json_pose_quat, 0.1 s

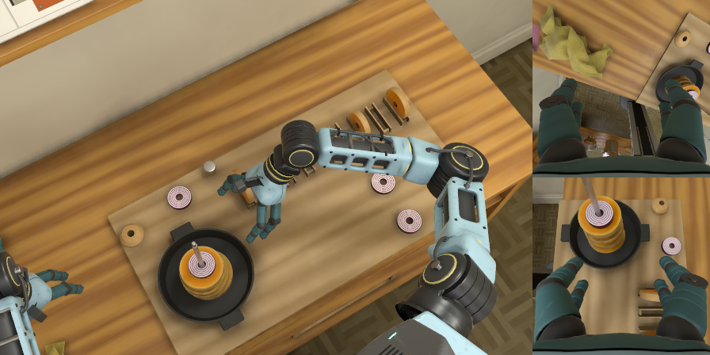R 480 -184 154, 21 54 -82, 93 -36 0, 100, tips 19 -58 131, 19 58 131, -19 58 131, -19 -58 131. L 596 203 293, 0 0 -100, 0 -100 0, 112, tips 19 66 131, 19 -66 131, -19 -66 131, -19 66 131. Base. Camera 145 127 1408, 25 -29 -92, -78 -62 -2
{"right": {"position": [0.480, -0.184, 0.154], "rotation": [0.170, -0.786, -0.540, -0.249], "gripper": 0.100, "thumb": [0.019, -0.058, 0.131], "index": [0.019, 0.058, 0.131], "middle": [-0.019, 0.058, 0.131], "ring": [-0.019, -0.058, 0.131]}, "left": {"position": [0.596, 0.203, 0.293], "rotation": [0.001, -1.000, -0.001, 0.001], "gripper": 0.112, "thumb": [0.019, 0.066, 0.131], "index": [0.019, -0.066, 0.131], "middle": [-0.019, -0.066, 0.131], "ring": [-0.019, 0.066, 0.131]}, "base": [0.000, 0.000, 0.000]}

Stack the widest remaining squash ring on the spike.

{"right": {"position": [0.501, -0.206, 0.146], "rotation": [0.102, -0.813, -0.553, -0.152], "thumb": [0.019, -0.057, 0.131], "index": [0.019, 0.059, 0.130], "middle": [-0.019, 0.058, 0.132], "ring": [-0.019, -0.057, 0.131]}, "left": {"rotation": [0.000, -1.000, -0.001, 0.001]}}
